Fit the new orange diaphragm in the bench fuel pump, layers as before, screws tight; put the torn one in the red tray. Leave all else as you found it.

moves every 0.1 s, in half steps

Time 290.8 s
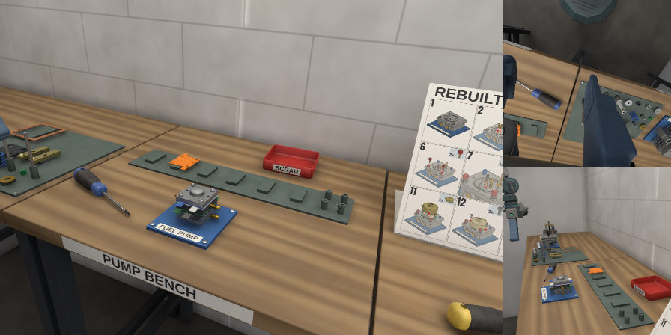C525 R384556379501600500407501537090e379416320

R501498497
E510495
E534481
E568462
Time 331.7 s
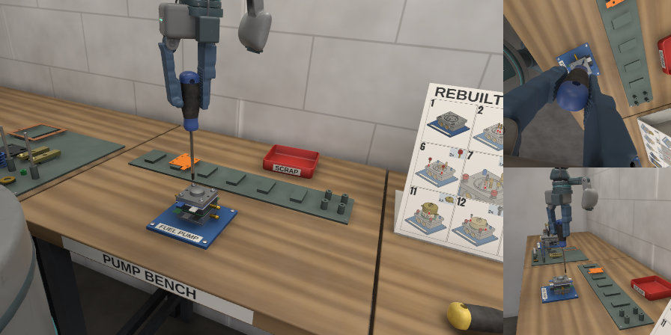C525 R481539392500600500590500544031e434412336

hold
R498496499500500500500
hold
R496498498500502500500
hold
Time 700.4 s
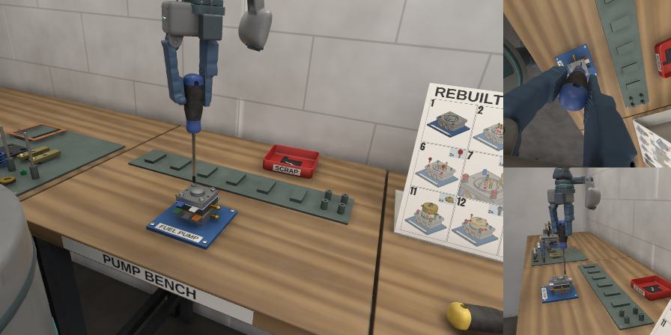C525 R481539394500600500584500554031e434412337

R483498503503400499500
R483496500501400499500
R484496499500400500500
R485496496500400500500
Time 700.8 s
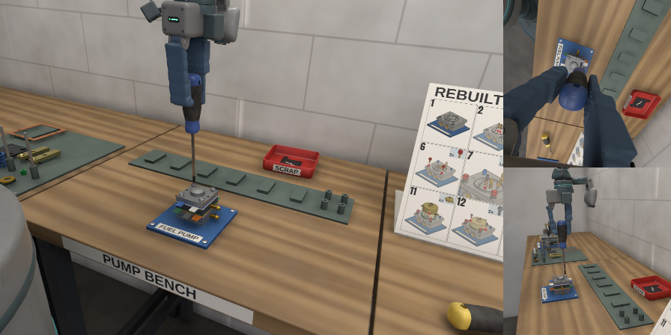C525 R478538395500600500528500596031e433412337

R486498494501406502500
R489498493502438500500
R494500496
R498500498500496500500
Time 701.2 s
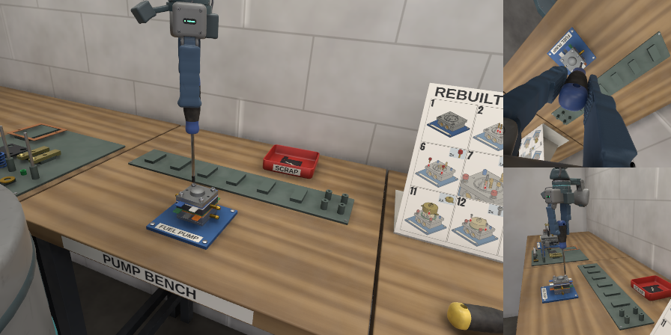C525 R476539394500600500483500599031e432411336

R498498500
hold
hold
R498504498
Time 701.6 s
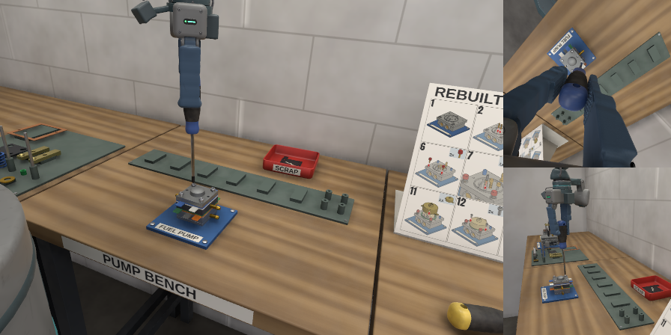C525 R476539395499600500483500598031e432411336

R500510498500504500500
R502510500500526500500
R504504503500552498500
R506504503500566498500
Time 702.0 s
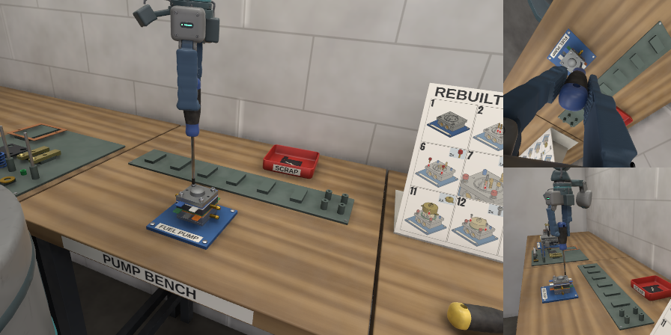C525 R477540395500600500500500600031e433412338

R508502502500568500500
R510502499500570500500
R510502498500570500500
R507502497499570498500
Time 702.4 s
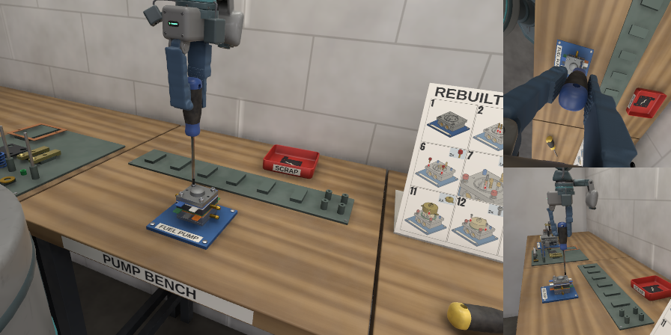C525 R479540395499600500547500588031e434413338

R507502496499570498500
R508502494499570498500
R509502492500570500500
R508502491500570500500
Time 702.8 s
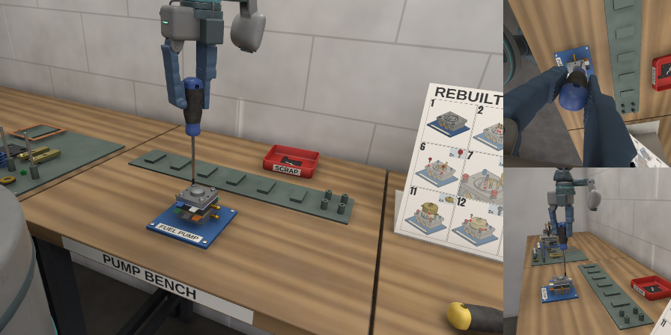C525 R481540395499600500583501556031e435413338

R506502492499568497500
R502502492499552497500
R500502494499536497500
R502502494500528500500
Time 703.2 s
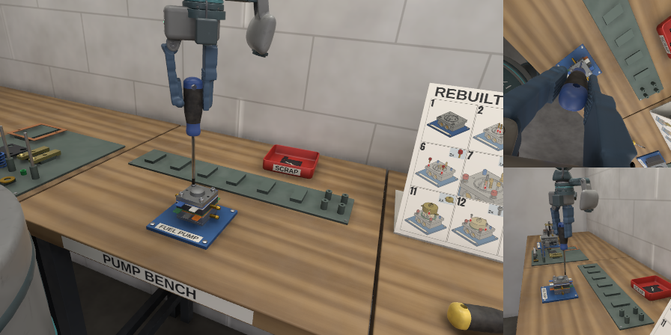C525 R482540394500600500597500523031e435413338

R501502494500526500500
R501502494500526500500
R499502496498526498500
R498502496498526498500
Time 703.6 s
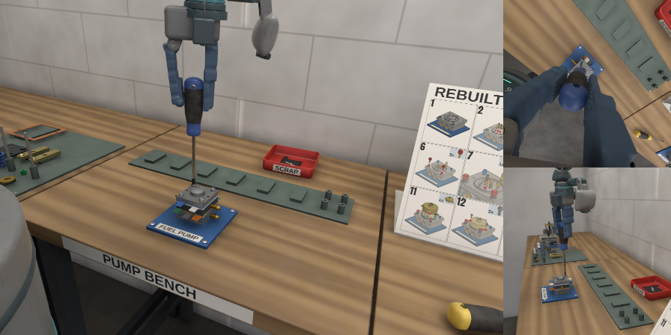C525 R482540393499600500600501507031e436413338

R498498498500500500500
hold
hold
hold
hold
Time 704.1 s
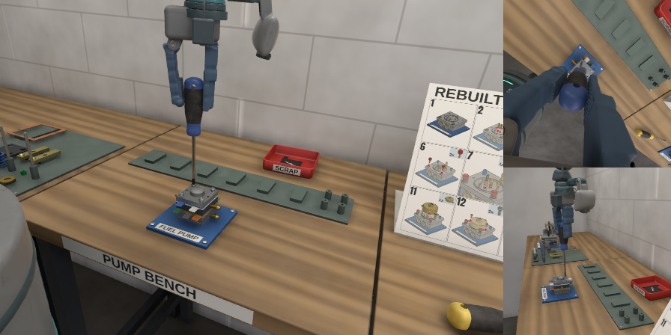C525 R482540393499600500600501507031e436413337

R498494500
R496484500
R494474500500492498500
R492478497500452498500
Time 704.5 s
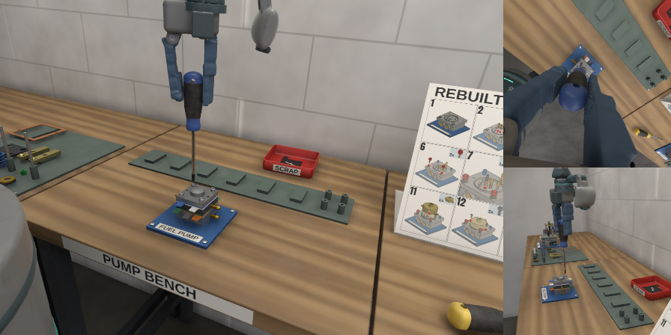C525 R482537393500600500599500512031e434412336

R490488497500408498500
R489496496500384500500
R487498495500382500500
R486498488500382500500
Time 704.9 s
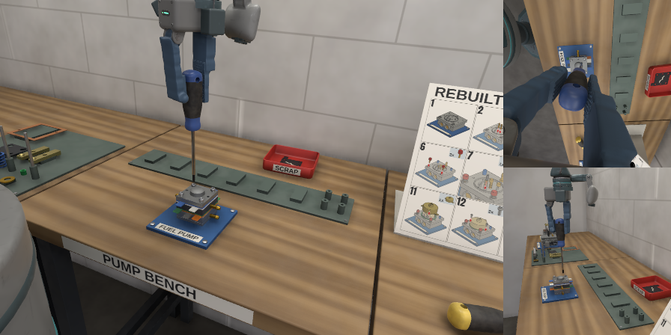C525 R480537393500600500569500573031e433411335

R486498485501380499500
R486496480503380501500
R486496477501380502500
R489498475500380500500
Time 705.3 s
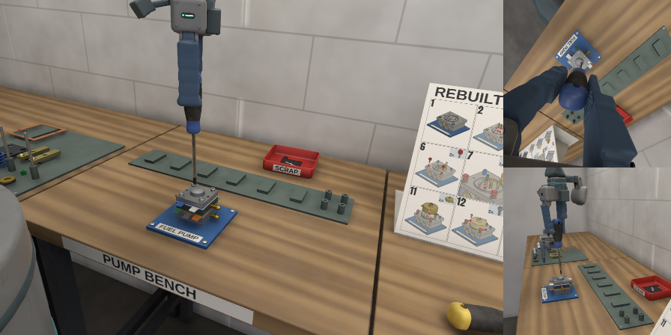C525 R477537389500600500480500598031e431410332

R493498473500378500500
R497498470500378500500
R499498467500380500500
R503498467500380497500
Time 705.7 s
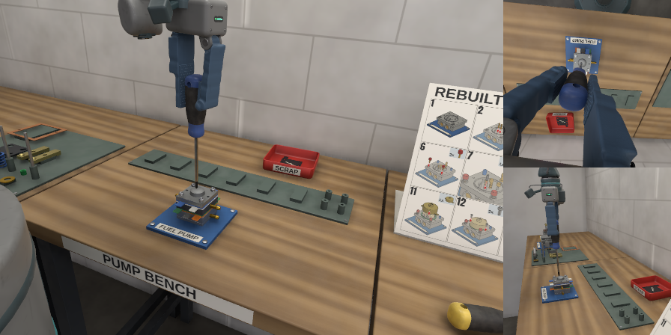C525 R477537384500600500418500558031e429409329

R507496468500380497500
R510496468499378498500
R513498471500378500500
R517498475500380500500
